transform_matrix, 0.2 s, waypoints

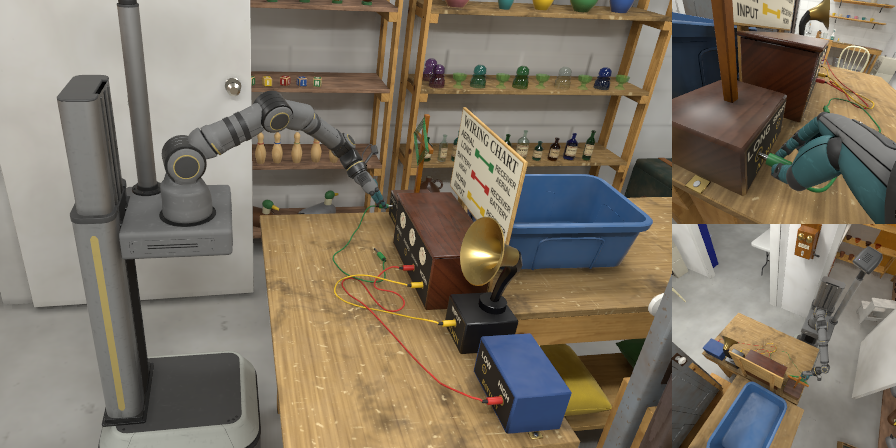R 631 92 51, 58 -3 -81, -4 -100 1, 0, tips 9 34 103, 13 53 106, 6 38 53. Base. Camera 172 -1448 847, 18 86 -48, 98 -17 6
matrix: 0.812 -0.041 0.583 0.631 -0.030 -0.999 -0.029 0.092 0.583 0.006 -0.812 0.051; gripper: 0.000; thumb: 0.009 0.034 0.103; index: 0.013 0.053 0.106; middle: 0.006 0.038 0.053
base: 0.000 0.000 0.000

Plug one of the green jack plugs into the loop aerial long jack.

matrix: 0.811 -0.028 0.584 0.642 -0.022 -1.000 -0.017 0.098 0.584 0.001 -0.812 0.049; thumb: 0.016 0.057 0.092; index: 0.019 0.022 0.091; middle: 0.006 0.038 0.052
base: 0.000 0.001 0.000
